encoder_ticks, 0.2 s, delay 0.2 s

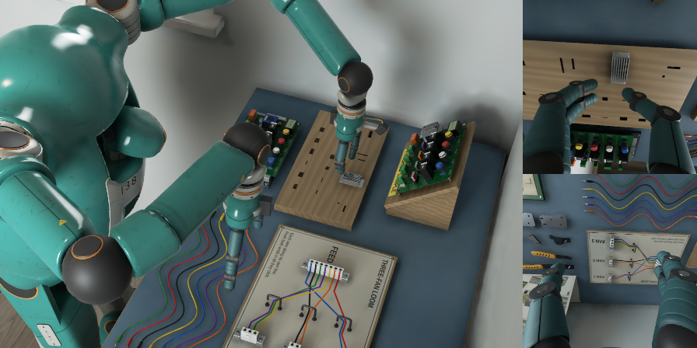R joints 93 66 -66 113 104 -95 -22, 401 -180 263, 0 0 -100, 0 100 0, 126, tips 0 -75 146, 12 74 147, -12 74 147. L joints 90 63 -102 83 99 -64 120, 513 325 65, 1 5 -100, -10 -99 -5, 34, tips 0 26 146, 12 -25 147, -12 -25 146. Torso joints 487. Base. Camera 620 -1148 1357, -14 72 -68, 97 24 5
3109,2798,1302,3331,3226,964,1801,126,0,-75,146,12,74,147,-12,74,147,3076,2769,889,2995,3180,1319,3414,34,0,26,146,12,-25,147,-12,-25,146,487,0,0,2048

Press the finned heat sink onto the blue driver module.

3108,2798,1302,3330,3225,965,1800,126,0,-75,146,12,74,147,-12,74,147,3059,2705,903,2906,3195,1311,3388,35,0,26,146,12,-26,147,-12,-26,147,487,0,0,2048
